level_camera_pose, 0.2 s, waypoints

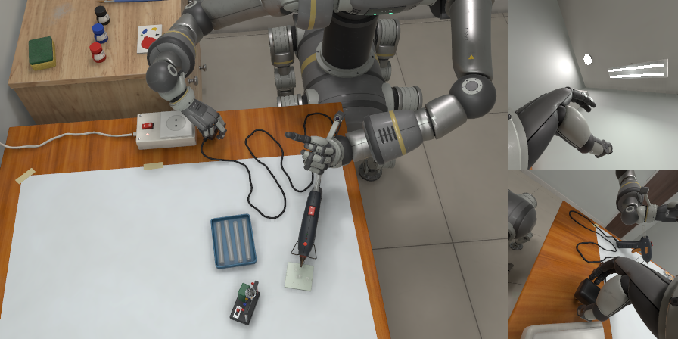R -144 1078 789, 2 100 0, 91 -1 -41, 45, tips 13 10 104, 20 69 106, 5 68 106, -8 34 56, -18 33 50. L 65 831 575, -82 -57 -6, -39 47 79, 62, tips 13 -2 104, 20 -77 105, 6 -77 105, -8 -34 56, -18 -32 50. Camera 1116, -2 85 53, 100 3 0
R464769447502600500591499459045t500500500i500500500m500500500r500500500l500500500 L516708394418443494461547579062t500500500i500500500m500500500r500500500l500500500

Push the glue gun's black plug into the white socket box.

R464770447502600500591499459046t500499500
